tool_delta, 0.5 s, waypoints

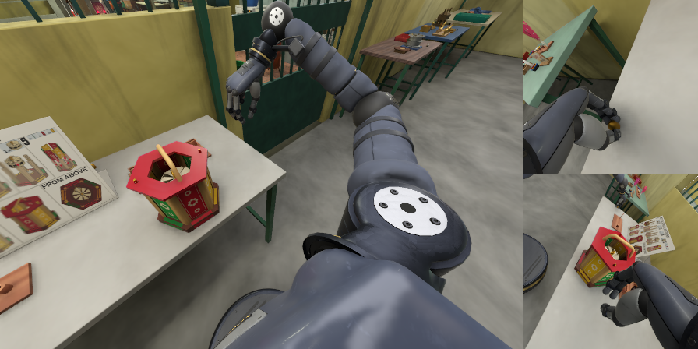R -46 266 456, 0 100 0, -85 0 -52, 14, tips 15 32 124, 24 61 126, 7 61 125, -10 40 66, -21 40 59. L -853 513 -175, 0 100 0, 100 0 1, 9, tips 15 -33 125, 24 -56 126, 7 -59 125, -9 -40 59, -21 -40 53. Base. Camera 537, 0 75 66, 100 0 0

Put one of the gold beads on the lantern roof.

R500499500500500500499t500500500m500499500r500500500l500500500 L544554439500500511491t502491498i498506498m500504498r499498498l500499499 B500500500
